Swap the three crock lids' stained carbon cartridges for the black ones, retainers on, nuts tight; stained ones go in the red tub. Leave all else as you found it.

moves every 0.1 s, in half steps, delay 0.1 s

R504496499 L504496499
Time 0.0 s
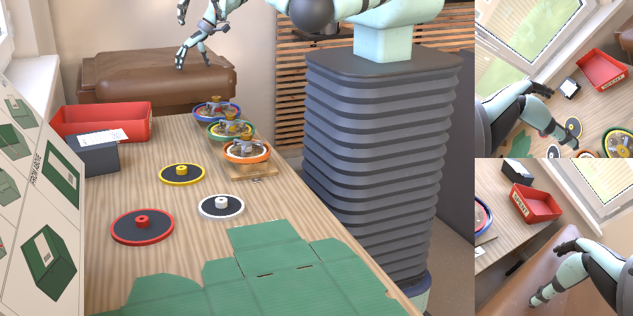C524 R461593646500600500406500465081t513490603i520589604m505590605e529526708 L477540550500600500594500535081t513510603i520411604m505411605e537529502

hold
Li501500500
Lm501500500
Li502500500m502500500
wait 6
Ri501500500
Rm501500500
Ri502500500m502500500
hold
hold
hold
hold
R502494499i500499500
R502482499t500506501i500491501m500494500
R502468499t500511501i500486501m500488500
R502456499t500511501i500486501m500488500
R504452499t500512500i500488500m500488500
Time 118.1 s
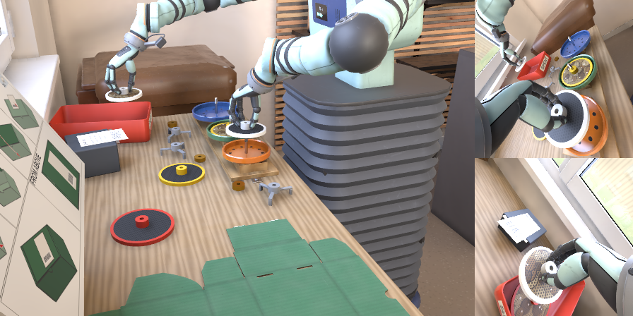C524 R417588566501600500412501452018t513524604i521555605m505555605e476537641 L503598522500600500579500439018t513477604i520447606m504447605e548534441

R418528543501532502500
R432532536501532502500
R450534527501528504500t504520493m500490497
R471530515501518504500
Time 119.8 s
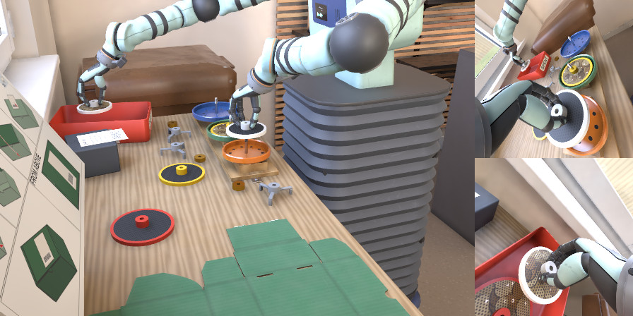C524 R395601578500600500401500484018t514524604i520555605m505555605e474543628 L503598521500600501579500439018t513477604i521448606m506446605e548534441

L500500500
L501504502
L503508501
L503508501
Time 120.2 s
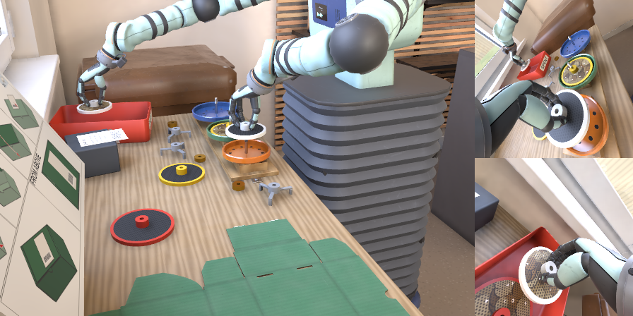C524 R395601578500600500401500484018t513524604i520555605m505555605e474543628 L502598521500600501579500439018t513477604i521448606m506446605e548534441

L503508501
L502508499e496502501
L502504499e494498502
hold
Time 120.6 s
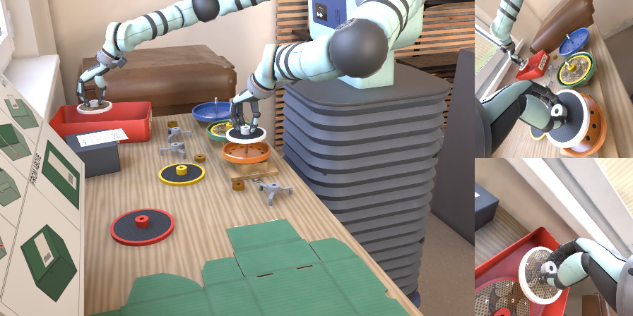C524 R395601578500600500401500484018t513524604i520555605m505555605e474543628 L503601521500600501579500439018t513477604i521448606m506446605e548536441

R503496501
Rm500491496
L503498501
R504506500 L503506501t504478492m499509496
R503520501 L501518502
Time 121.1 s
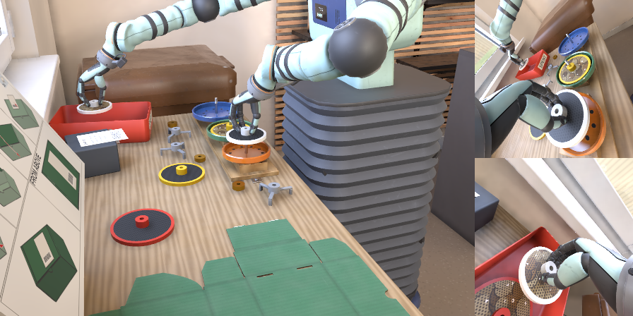C524 R395601578500600500401500484018t513524604i520555605m505555605e474543628 L503602521500600501579500439018t513477604i521448606m506446605e548536441

R503534503 L501530502
R504544505 L503540501
R503546503 L503534501
R504544500 L502524499t503481494i497512496m499508497
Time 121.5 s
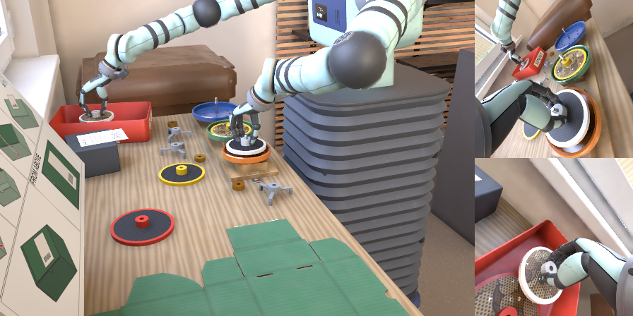C524 R395609578500600500401500484018t513524604i520555605m505555605e475546626 L502608521500600501579500439017t514477604i521448606m505447605e548541442

R504534500 L503512501t501491498i498506499m500504499
R503522501t502518494i498490497m500492497 L503504501t500501500i500499500m501500500
R503512501t501508498i499495499m500496499 Lm501499500
R503504501t500499500i500501500m500501500 Lt500501500i500499500m500498500
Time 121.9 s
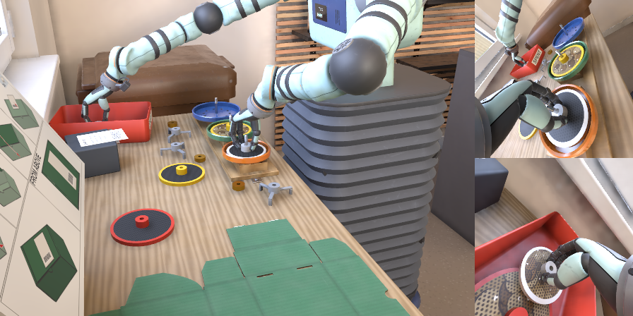C524 R395618578500600500401500484018t513524604i520555605m505555605e477550622 L502612521500600501579500439020t514479605i521446606m506446605e549544443

Rt500499500 Lt500501500i500498500m500497500
Rt500499500i500502500m500502500 Lt500503500i500496500m500496500
Rt500499500i500502500m500502500 L502486499500498500500t499508500i500489499m500492500
Rt500497500i500504500m500504500 L502468499t499506500i499491499
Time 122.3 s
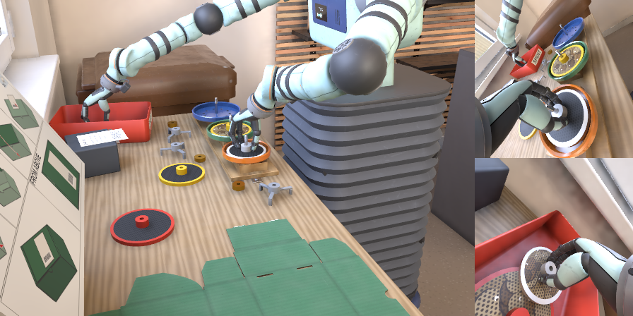C524 R395619578500600500401500484022t513522604i521557606m505557606e477551621 L503612521500600501580500439026t514481605i521443606m506442605e549544443

R505482502500498500500t500493500i500506500m500507500 L501452502500494500500t499503500i499494500
R505466502500496500500m500505500e493480515 L501440502498492501500i499499500
R506452500500490500500e492474524 L500440500498490501500t500499500
R510444498500482500500t500498500 L499446496500490500500
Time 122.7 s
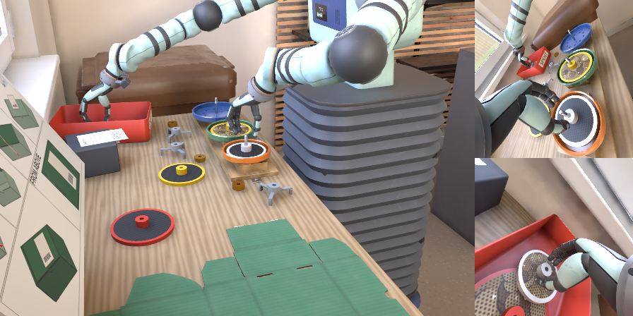C524 R395614578500600500402500482034t513516604i521562606m505563606e476549623 L502601521500600500582500443037t513486605i520436606m506436605e548538442

R530444495500478500500 L484458480500490500500
R556446490500476500500 L467470457500490500500
R580452485499476498500 L452482439500492500500
R597458481499478498500 L442492424500492500500
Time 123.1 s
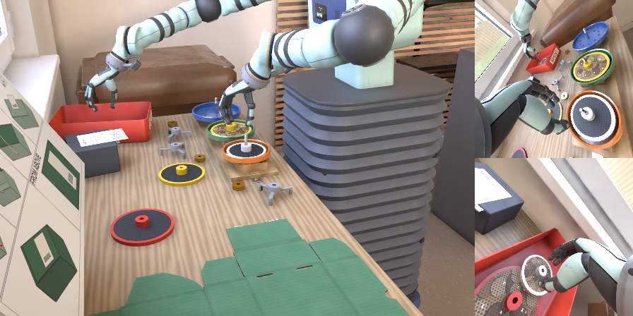C524 R403602576499600500406499465035t513515604i521563606m505563606e476544635 L497593514500600500587500450036t513485605i520436605m506436605e549531439

R605466478499478498500 L437500417500490500500e512468491
R607470477499476498500 L434506416500490500500e501476497
R607474477499476498500e509484535 L433510416500490500500e494486502
R607478477499478498500 L433512418499490503500e491492503
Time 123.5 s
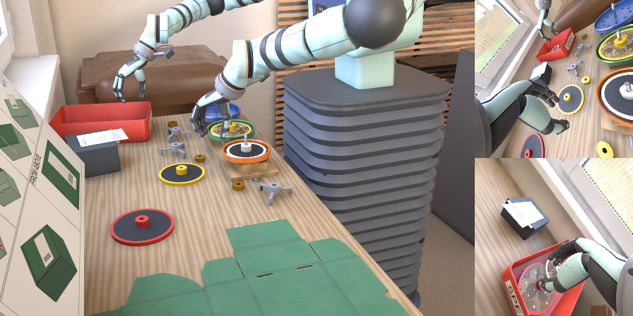C524 R423596572499600500413499451035t513515604i521563606m505563606e479541649 L484594498501600501589500455036t513485605i520436605m506436605e552523437

R609482477501478497500 L436516419498490501500
R609484477501476497500 L438520419498490501500
R609486477499476498500 L438524419498490501500
R609488477499478498500 L438528421498490501500
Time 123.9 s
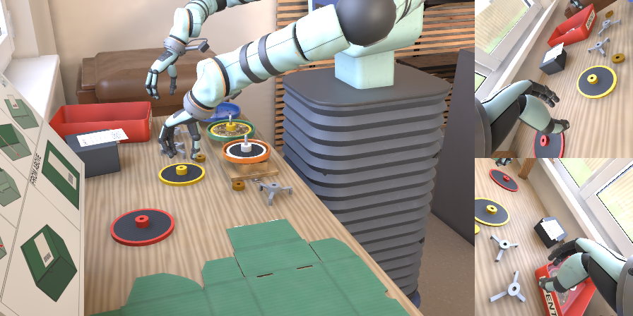C524 R450592566499600500424500435035t513515604i521563606m505563606e481539654 L467599477500600501593500463036t513485605i520436605m506436605e549523439

R609492477499478498500 L439532422498490501500
R611498476499476498500 L440536426498490501500
R609504477501476497500 L451536437498490501500
R605508478501478497500 L463538452499490503500
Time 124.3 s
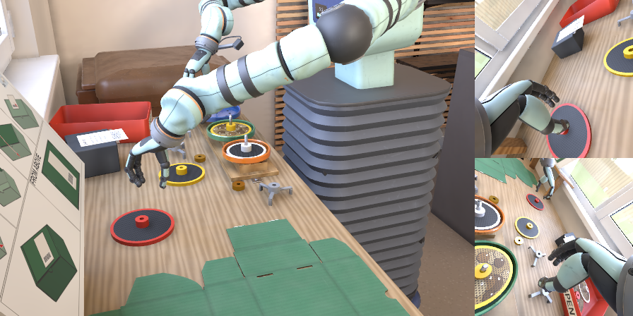C524 R471591562499600500435499424035t513515604i521563606m505563606e482541654 L455605462501600501595500469036t513485605i520436605m506436605e542530443

R591516481499478498500 L476534470498492501500
R572524486499476498500 L489528487
R544536492499476498500 L497516499500498500500
R518548497500478500500 L503506503
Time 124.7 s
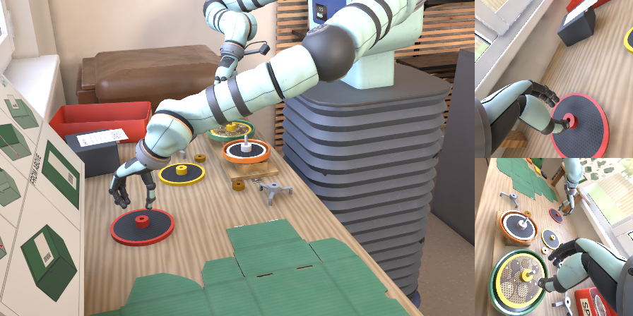C524 R491596557500600500451500413035t513515604i521563606m505563606e482549649 L448613454500600500597500475036t513485605i520436605m506436605e537539449

R506554500500478500500
R503556501499478498500t500502500i499498500m501498500e508510505
R501546502500482500500t500506500i499494500m501494500e505506502
R501532502500490500500e504508500
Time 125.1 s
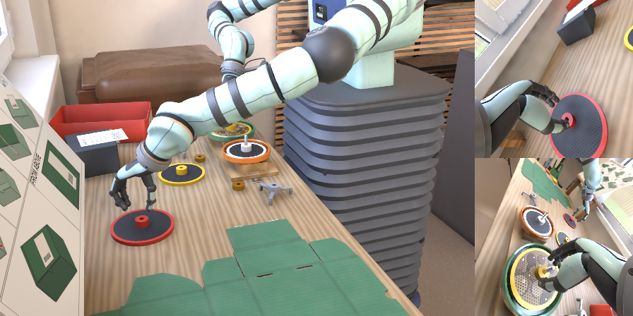C524 R493608557500600500466500406034t513516604i520562606m505562606e485553650 L448614454500600501597500475036t513485605i520436605m506436605e537540449

R503518501t500505500i500494500m500494500
Rt500504500i500494500m500494500
R501498502t500504500i500494500m500494500
Rt500499500m500499500
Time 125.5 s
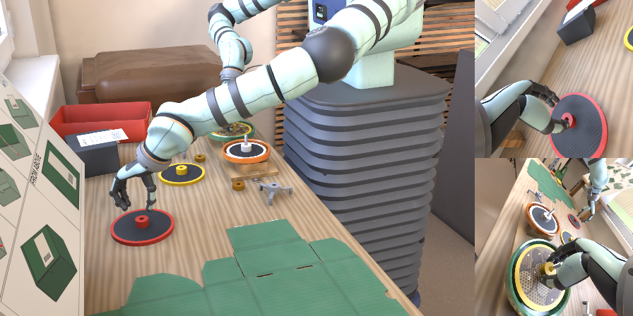C524 R493612557500600500469501405022t513521605i520556606m506556606e486555651 L448614454500600501597500475036t513485605i520436605m506436605e537540449

Rt500506499i500496499m499496498
Rt501515495i499493497m499493496
Rt502523492i499490496m499489495
Rm500490496
Rt502521493i498489497m500489496
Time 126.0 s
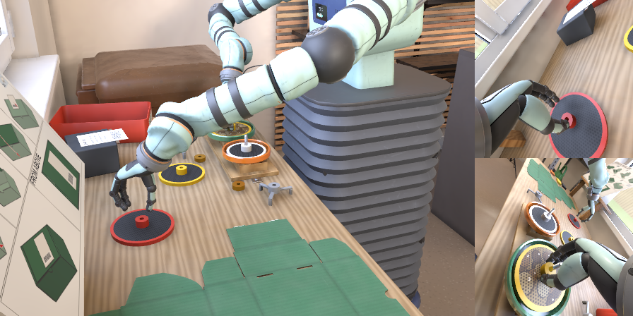C524 R493612557500600500469501405018t513523604i520553605m505554605e486555651 L448614454500600501597500475036t513485605i520436605m506436605e537540449

Ri498489496
hold
R501498502
hold
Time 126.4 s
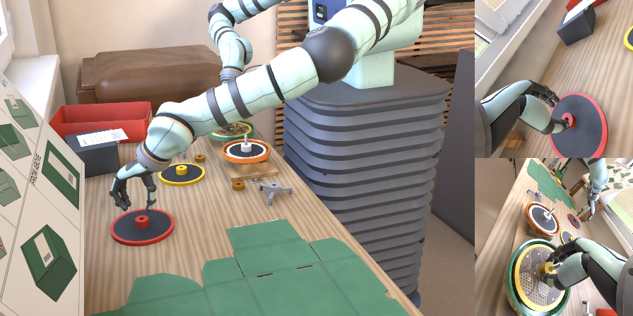C524 R493612557500600500469500405018t513523604i521553605m506553605e486555651 L448614454500600501597500475036t513485605i520436605m506436605e537540449

R501496502
hold
hold
R503480501 L506504500
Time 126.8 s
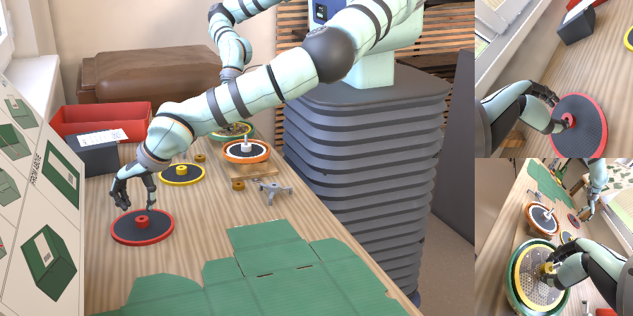C524 R492612557500600500469500405018t513523604i521553605m506554605e486554651 L448614454500600501597500475036t513485605i520436605m506436605e537540449

R503462501 L509514497
R501448502 L509522495
R503440501500502500500 L507526495t500497500i500503500m500503500
R502438499500504500500 L504520500t500495500i500505500m500506500
